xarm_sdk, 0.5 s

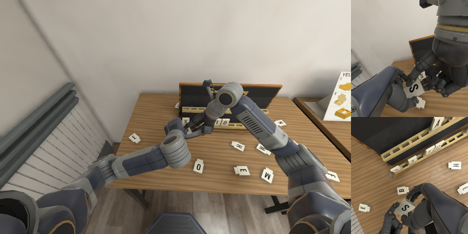R 468 -40 973, -18 78 -60, 42 -49 -76, 42, tips 15 18 124, 24 76 125, 6 75 125, -10 40 66, -21 39 60. L 459 -16 961, 36 -28 -89, -89 -39 -24, 22, tips 15 -21 124, 16 -73 125, 7 -45 63, -10 -43 56, -22 -42 51. Base. Camera 114 3 1418, 69 3 -72, 4 -100 0
right.set_servo_cartesian([467.6, -40.2, 972.8, -128.3, -13.8, 23.6])
right.set_gripper_position(370)
right.move_thumb(15.1, 18.5, 124.2)
right.move_index(23.6, 75.6, 125.1)
right.move_middle(5.9, 74.9, 124.9)
right.move_ring(-9.8, 40.1, 66.2)
right.move_little(-21.4, 39.3, 59.8)
left.set_servo_cartesian([458.8, -15.9, 960.5, -165.1, -22.7, -72.3])
left.set_gripper_position(199)
left.move_thumb(15.3, -21.5, 124.2)
left.move_index(15.6, -73.0, 125.0)
left.move_middle(6.5, -44.8, 62.5)
left.move_ring(-10.1, -42.9, 55.8)
left.move_little(-22.1, -42.2, 50.6)
base.move(0.0, 0.0, 0.0)

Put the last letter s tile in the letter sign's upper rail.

right.set_servo_cartesian([467.2, -38.5, 972.1, -128.3, -13.9, 23.7])
right.set_gripper_position(142)
right.move_thumb(16.7, 39.6, 123.2)
right.move_index(20.6, 68.1, 125.1)
right.move_middle(3.9, 68.9, 124.9)
right.move_little(-21.3, 39.5, 59.3)
left.set_servo_cartesian([458.8, -15.7, 960.8, -165.1, -22.7, -72.3])
left.set_gripper_position(61)
left.move_thumb(16.5, -37.5, 120.9)
left.move_index(17.4, -56.5, 121.2)
left.move_ring(-10.2, -43.1, 55.8)
left.move_little(-21.6, -41.7, 50.8)
base.move(0.1, 0.0, 0.0)
